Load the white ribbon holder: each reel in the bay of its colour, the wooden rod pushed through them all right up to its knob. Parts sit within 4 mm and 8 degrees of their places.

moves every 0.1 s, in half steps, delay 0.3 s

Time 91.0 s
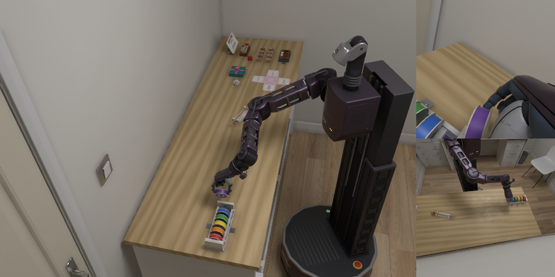C542 R495839537490595472402495518032t512509604i512569606m506538553r491535547l482535543e541788610

R502524498
hold
hold
hold
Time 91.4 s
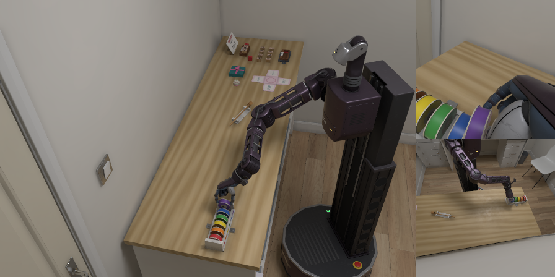C542 R497845529490591459403500524032t512509604i512569606m506538553r491535547l482535543e544794606

R502502504504500500500
R504508508508502498500
R504510506508502498500
R502510502506500498500
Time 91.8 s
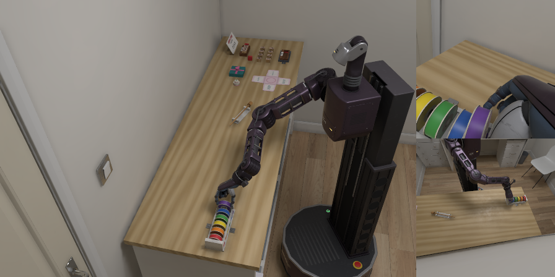C542 R497847530490591459403500524032t512509604i512569606m506538553r491535547l482535543e544795606

R502510498
R502510500
R502512502498500502500
R502514502494500502500
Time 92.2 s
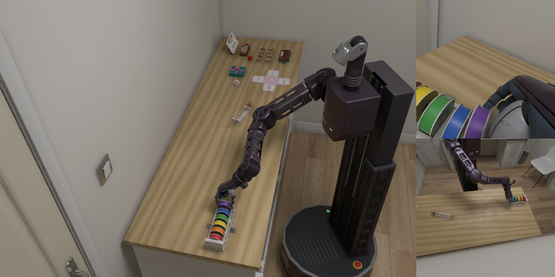C542 R497849531491593463403500525032t512509604i512569606m506538553r491535547l482535543e545795605

R504516506488500501500
R504520510484502503500e499516526
R503522512484502503500t496514499r500501499
R503520512486500503500
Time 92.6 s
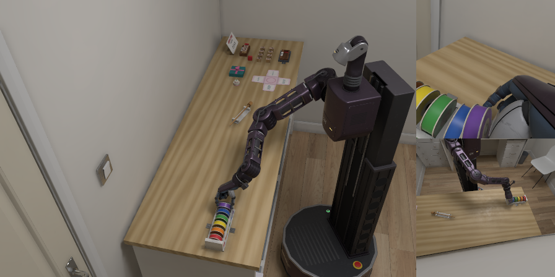C542 R497850530490591460403500524032t515509604i513569606m506538553r491535547l482535543e545796605

R504520510492500502500t494516498
R504518508
Rt492516498
hold
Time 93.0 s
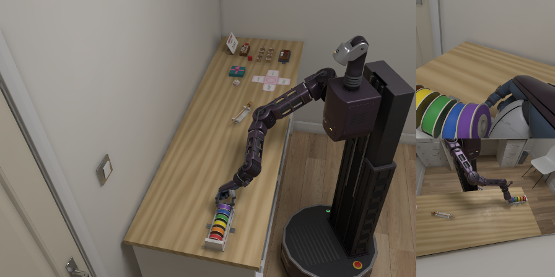C542 R497851531487586450403499524033t517508605i514569606m506538553r491536547l482535543e545798610

R502514506
R502508506
R502498506t491515498i501483498
R502490508
R502482506
R500476504
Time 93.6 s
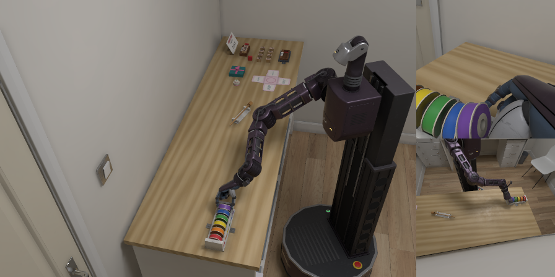C542 R497851531487585449403499525033t517508605i514570606m506538553r491536547l482535543e545799611

R500474500t502516499
R502484500t506515499
hold
R502498498
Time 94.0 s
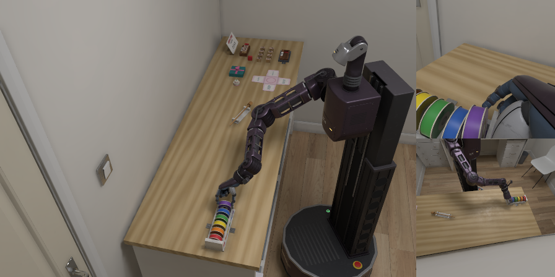C542 R497848532487586450403500525032t507509604i515568606m506538553r491536547l482535543e544798612

R502498498
hold
hold
R502482500502498500500
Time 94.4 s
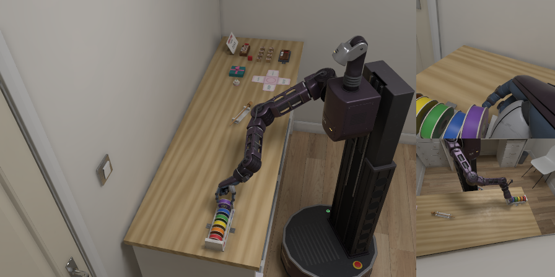C542 R497846532487586450403500525033t511508604i515568606m506538553r491536547l482535543e544797613

R502466500506496502500t503516499i500485498
R498462508516492505500e486466501
R495472516526488507500e486462501
R491478524532484509500e488466505
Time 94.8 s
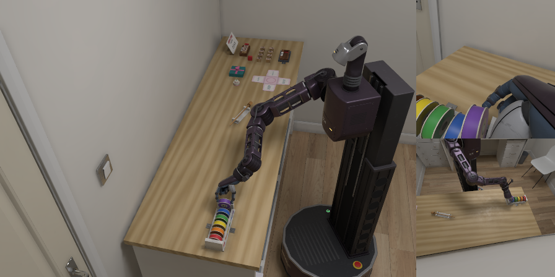C542 R497844532487586451403499524033t511508604i514568606m506538553r491536547l482535543e543796613

R487484531532484511500e488468509
R484486539532484511500
R482490543534482512500
R482494543534482510500
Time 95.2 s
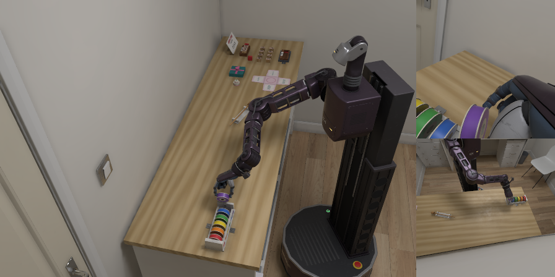C542 R496838536486593466401491514032t513508605i514568606m506538553r491536547l482535543e541789613

R482496545534484510500
R482498547534484512500
R482500547534482512500
R482502549532482509500
